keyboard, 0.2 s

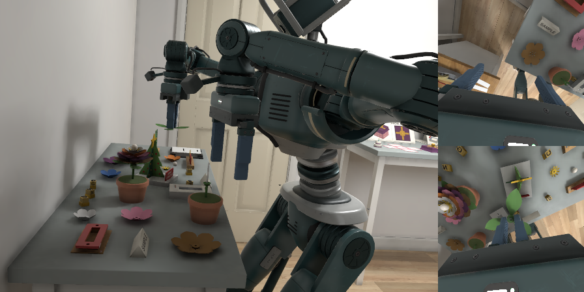R -125 174 1130, 0 100 1, 18 -1 98, 15. L 31 160 654, 1 100 -1, -34 1 94, 110. Base. Camera 367, 2 20 98, 100 -9 0

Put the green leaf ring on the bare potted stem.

R> d21 r2 s42 q6 x2
